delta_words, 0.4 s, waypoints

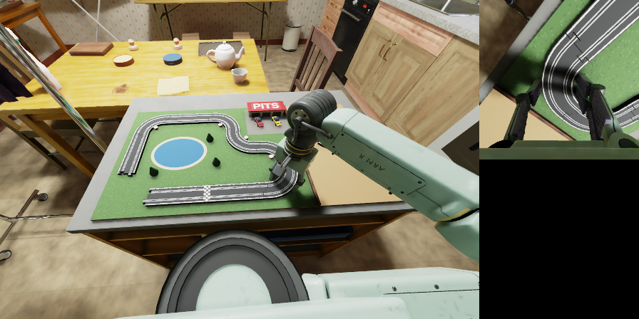R 136 462 283, 0 100 0, -75 0 66, 59. Base. Head -4 52. Camera 1328, 0 79 61, 100 0 0

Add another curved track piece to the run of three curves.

R down 1 open 10 E500500
